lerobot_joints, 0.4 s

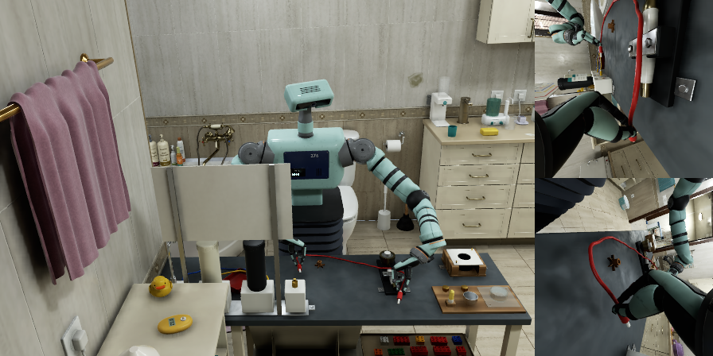R joints 31 35 -41 118 72 -76 -23, 399 -42 49, 43 5 -90, -12 99 0, 0, tips 13 33 105, 13 49 106, 6 37 54. L joints 34 49 -19 72 120 -73 -99, 574 308 58, 65 -14 -74, 21 98 0, 0, tips 13 -31 105, 14 -46 106, 6 -37 56. Torso joints 303. Base. Camera 1912 -23 1089, -91 -7 -41, -5 100 -5
{"right_j1.pos": 30.8, "right_j2.pos": 35.0, "right_j3.pos": -41.4, "right_j4.pos": 118.3, "right_j5.pos": 72.1, "right_j6.pos": -76.2, "right_j7.pos": -22.6, "right_grip.pos": 0, "right_thumb_x.pos": 12.7, "right_thumb_y.pos": 33.1, "right_thumb_z.pos": 104.9, "right_index_x.pos": 13.2, "right_index_y.pos": 48.8, "right_index_z.pos": 105.6, "right_middle_x.pos": 5.8, "right_middle_y.pos": 36.5, "right_middle_z.pos": 54.4, "left_j1.pos": 33.9, "left_j2.pos": 49.0, "left_j3.pos": -19.4, "left_j4.pos": 72.0, "left_j5.pos": 120.2, "left_j6.pos": -73.1, "left_j7.pos": -99.4, "left_grip.pos": 0, "left_thumb_x.pos": 12.9, "left_thumb_y.pos": -31.0, "left_thumb_z.pos": 105.4, "left_index_x.pos": 13.9, "left_index_y.pos": -46.3, "left_index_z.pos": 106.4, "left_middle_x.pos": 5.7, "left_middle_y.pos": -37.0, "left_middle_z.pos": 56.0, "t1.pos": 303.1, "forward.pos": 0.0, "left.pos": 0.0, "turn_left.pos": 0.0}

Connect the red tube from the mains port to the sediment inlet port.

{"right_j1.pos": 33.7, "right_j2.pos": 38.2, "right_j3.pos": -40.8, "right_j4.pos": 124.7, "right_j5.pos": 75.9, "right_j6.pos": -80.8, "right_j7.pos": -15.5, "right_grip.pos": 0, "right_thumb_x.pos": 13.8, "right_thumb_y.pos": 46.8, "right_thumb_z.pos": 100.1, "right_index_x.pos": 15.3, "right_index_y.pos": 35.4, "right_index_z.pos": 100.7, "right_middle_x.pos": 5.8, "right_middle_y.pos": 37.5, "right_middle_z.pos": 53.1, "left_j1.pos": 29.1, "left_j2.pos": 55.2, "left_j3.pos": -17.2, "left_j4.pos": 83.5, "left_j5.pos": 121.5, "left_j6.pos": -72.3, "left_j7.pos": -93.1, "left_grip.pos": 0, "left_thumb_x.pos": 13.6, "left_thumb_y.pos": -41.4, "left_thumb_z.pos": 102.4, "left_index_x.pos": 15.5, "left_index_y.pos": -34.5, "left_index_z.pos": 103.1, "left_middle_x.pos": 5.7, "left_middle_y.pos": -37.1, "left_middle_z.pos": 56.6, "t1.pos": 303.1, "forward.pos": 0.0, "left.pos": 0.0, "turn_left.pos": 0.0}
